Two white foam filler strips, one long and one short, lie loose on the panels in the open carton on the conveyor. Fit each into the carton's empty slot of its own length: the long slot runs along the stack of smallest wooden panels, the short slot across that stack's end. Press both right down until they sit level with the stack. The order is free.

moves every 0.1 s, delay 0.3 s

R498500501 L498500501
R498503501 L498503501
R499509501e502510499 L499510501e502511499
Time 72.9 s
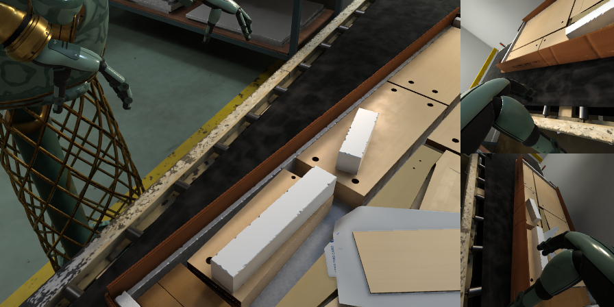C542 R448592379500600500598500520080t513490603i518589604m503590605e443528417 L497617478500600500402500480081t513510603i518411604m503411605e448544515

R499517501e502518500 L499518501e501520499
R499523501e501522499 L499522501e501523499
R499524501e501522498 L499524501e502524498
R498522501e502522498 L498523501e502523499
R498517501e501521500 L498517501e500521500
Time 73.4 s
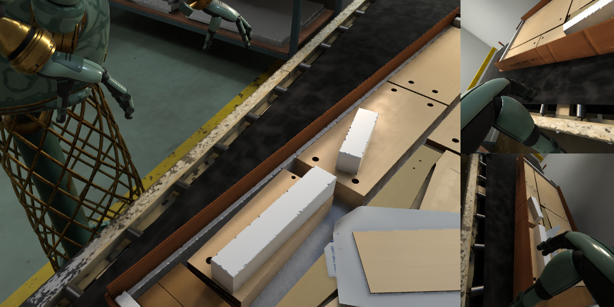C542 R448598379500600500598500520080t513490603i518589604m503590605e443531417 L497623478500600500402500480081t513510603i518411604m503411605e448548514

R498509501e501516503 L498509501e499515501
hold
hold
hold
hold
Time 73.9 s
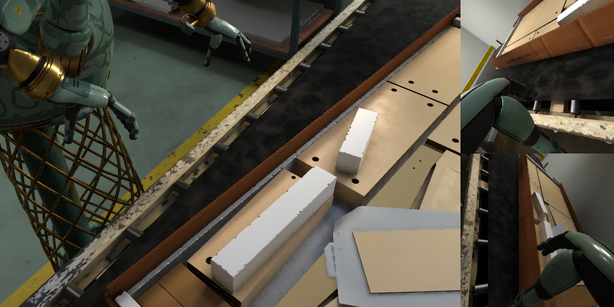C542 R448607379500600500598500520080t513490603i518589604m503590605e443542417 L497632478500600500402500480081t513510603i518411604m503411605e448559515

R500501500t500501500i500499500m500499500
R506502500500503500500t500505501i500495501m500495500e511505500
R513504499500505500500i500494501e521510501
R520507498500508500500t500504501m500495500e523512503
R527510496500511499500t500505501i500497501m500499500
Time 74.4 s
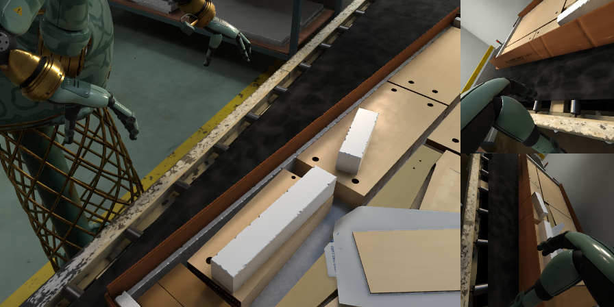C542 R448607379500600500598500519080t513491604i518588605m503589605e443543417 L497632478500600500402500480081t513510603i518411604m503411605e448559515

R535512494499514499500t500510501i500495501m500498500
R542513493499516500500t500502500i500499500m500499500e521513513
R545514494500517499500t500497499i500502499
R546515494500518499500i500503499
R546515493499518499500
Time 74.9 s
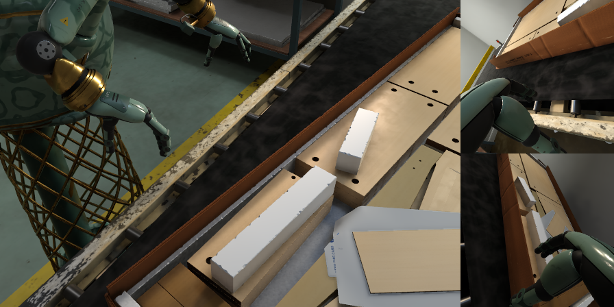C542 R464613376499600500600501499069t513500605i518580606m503584605e455549420 L497632478500600500402500480081t513510603i518411604m503411605e448559515

R546514493499518499500t500499500
R546514493499518499500
R547514493499518498500
R547514493499518498500
R545514493499517499500
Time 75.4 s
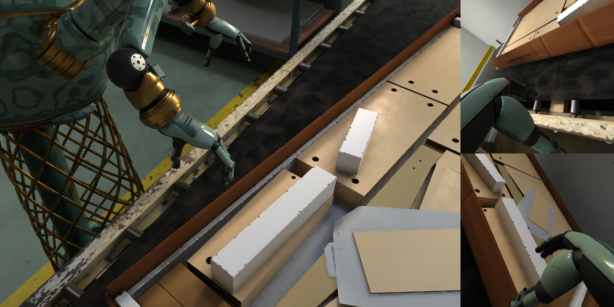C542 R490621372499600500594501465074t513496604i518583605m503583605e466559428 L497632478500600500402500480081t513510603i518411604m503411605e448559515

R540512494499515499500
R534510495499513498500
R524507497499510498500
R514503498499506499500
R506500499
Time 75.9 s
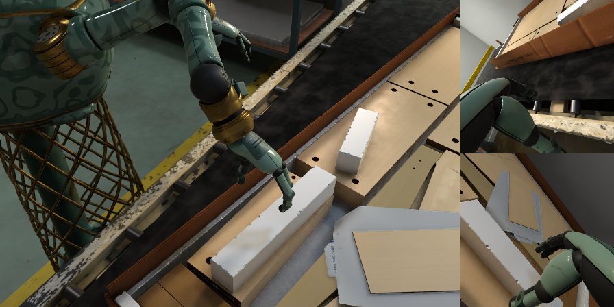C542 R515629368499600500578501438074t513496604i518583605m503583605e474573430 L497632478500600500402500480081t513510603i518411604m503411605e448559515

hold
R498499501500500499500
hold
R498501501t500505500i500495500m500496500
R498507501t500512500i500487500m500488500
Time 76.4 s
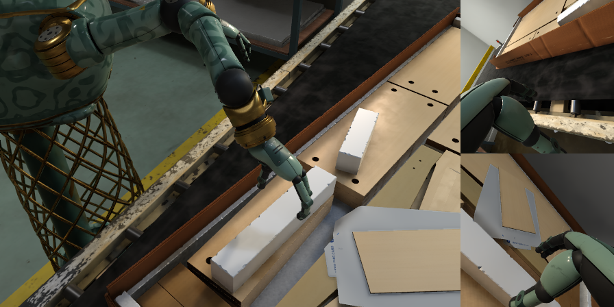C542 R521631367500600500573500432074t513496604i518583605m503583605e476578429 L497632478500600500402500480081t513510603i518411604m503411605e448559515

R498514502t500512500i500488500m500488500
R498520502t500511500i500490500m500488500
R498522502t500505500m500495500
R498518502500500500500t499500500i500499500m500499500
R498512502t500506500i500496500m500498500
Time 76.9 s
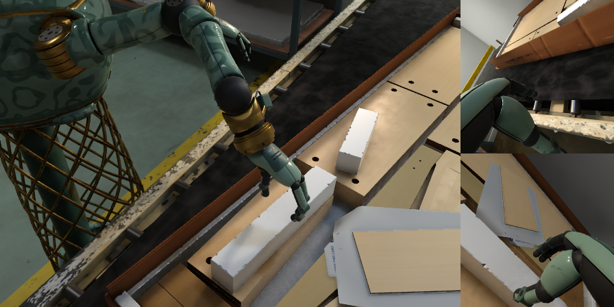C542 R521635367500600500573500432051t513507605i518570605m503572605e477579429 L497632478500600500402500480081t513510603i518411604m503411605e448559515

R498507502t501508500i500495500
Rt501509499i500494499
Rt501509499i500493499m500497499
Rt501510499i500492499m500496499
Rt501511498m500496499
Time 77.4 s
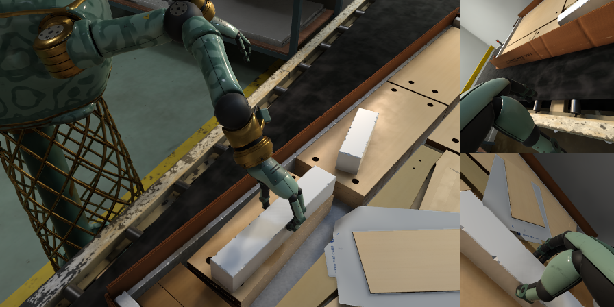C542 R521642368501600500573499432044t512511605i518568605m504568605e478583429 L497632479500600500402500480081t513510603i518411604m503411605e448559515

Rt501513498i500491499
Rt501514498
R499497501t502515498i499490499m500495499
R500490501i499489499
R505481505502499498500i500490499
R512474510503499495500t501513499i500491499m500496500
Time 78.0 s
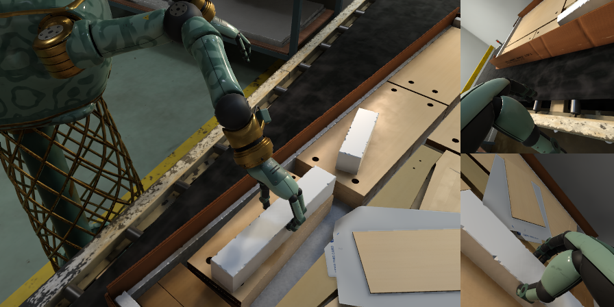C542 R521642368500600500573500432043t512512604i518567605m504568605e478583428 L497632478500600500402500480081t513510603i518411604m503411605e448559514

R523475516505499490500t501512499i500492499m500497500
R534480521507498487500t501511499
R538483522508497486500t500510499i500493500
R538484522509497486500t500509499i500494499
R534487520508498487500m500498499
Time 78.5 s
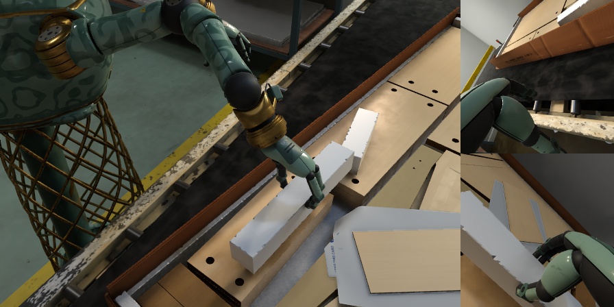C542 R530631373511599506574496433043t513511604i518567605m503567605e477579429 L497632478500600500402500480081t513510603i518411604m503411605e448559515

R528492517506498489500
R516499511503499493500m500498500
R505506505502500497500t501510499m500497500
R499505502t501511499i499492500
R497502501500500499500
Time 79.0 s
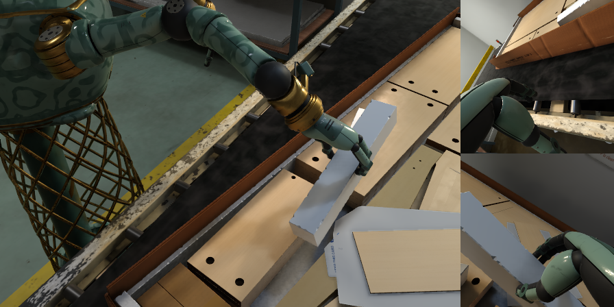C542 R550625383531593520575489435044t513511604i518567605m503568605e477580425 L497632478500600500402500480081t513510603i518411604m503411605e448559515

hold
Rt501510499i500493499
hold
Rt501509499
R497499502i500494499
